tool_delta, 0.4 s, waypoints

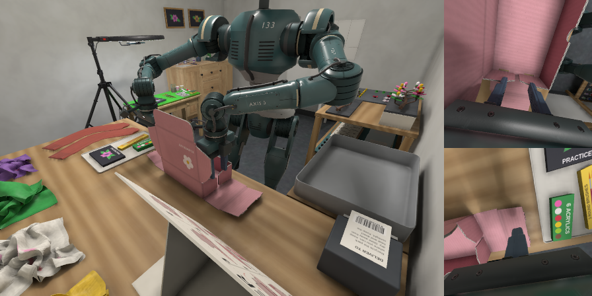R -273 376 709, 1 100 -1, -74 1 68, 0. L -20 378 506, 2 100 3, 69 -3 72, 44. Base. Camera 450, -1 51 86, 100 2 0

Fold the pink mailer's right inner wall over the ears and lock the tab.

R511542556500500500501 L499498510499500500501
